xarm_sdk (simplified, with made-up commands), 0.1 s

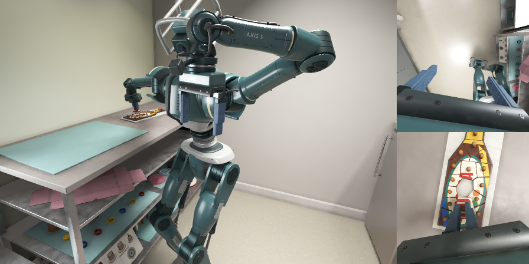R -76 -786 945, -32 -24 -92, -61 79 0, 11. L 318 375 1179, 0 0 -100, 0 -100 0, 110. Base. Camera 664 765 1335, -62 -71 -32, -76 65 3
right.set_servo_cartesian([-75.6, -785.8, 945.1, 180.0, -23.6, -142.3])
right.set_gripper_position(86)
left.set_servo_cartesian([318.0, 375.1, 1179.4, 180.0, -0.1, 0.1])
left.set_gripper_position(850)
base.move(0.0, 0.0, 0.0)

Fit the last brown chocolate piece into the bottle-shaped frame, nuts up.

right.set_servo_cartesian([-110.0, -803.1, 943.1, 180.1, -23.9, -149.5])
right.set_gripper_position(72)
left.set_servo_cartesian([318.1, 375.1, 1179.6, 180.0, -0.1, 0.1])
base.move(-0.2, -0.1, 0.0)
